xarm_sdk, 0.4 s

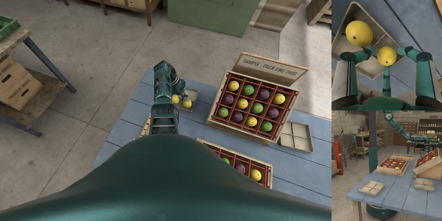R 576 -63 45, -1 0 -100, 12 99 0, 59, tips 0 -38 153, 33 19 152, -33 19 153. Base. Camera 95 -1 799, 47 -1 -88, -1 -100 0
arm.set_servo_cartesian([576.2, -63.1, 44.8, -179.8, -0.3, 172.9])
arm.set_gripper_position(340)
arm.move_thumb(0.0, -38.0, 152.7)
arm.move_index(32.8, 18.9, 152.4)
arm.move_middle(-32.7, 18.9, 152.5)
base.move(0.0, 0.0, 0.0)

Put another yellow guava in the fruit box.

arm.set_servo_cartesian([576.3, -63.0, 42.0, -179.8, -0.2, 172.9])
arm.set_gripper_position(308)
arm.move_thumb(0.0, -34.0, 152.7)
arm.move_index(29.8, 17.4, 152.4)
arm.move_middle(-29.3, 16.9, 152.5)
